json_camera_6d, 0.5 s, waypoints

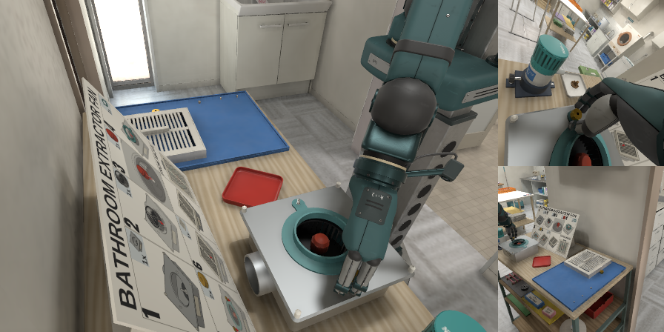R 147 152 451, -6 79 62, -45 53 -72, 26, tips 13 25 124, 21 66 125, 5 67 125. Base. Camera 496, 5 -77 -64
{"arm": {"position": [0.147, 0.152, 0.451], "rotation": [0.891, 0.321, -0.322, -0.451, 0.528, -0.719], "gripper": 0.026, "thumb": [0.013, 0.025, 0.124], "index": [0.021, 0.066, 0.125], "middle": [0.005, 0.067, 0.125]}, "base": [0.000, 0.000, 0.000]}

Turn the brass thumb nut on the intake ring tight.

{"arm": {"position": [0.152, 0.151, 0.449], "rotation": [0.711, 0.341, 0.615, 0.293, 0.652, -0.699], "gripper": 0.026, "thumb": [0.015, 0.026, 0.124], "index": [0.021, 0.067, 0.125], "middle": [0.004, 0.067, 0.125]}, "base": [0.000, 0.000, 0.000]}
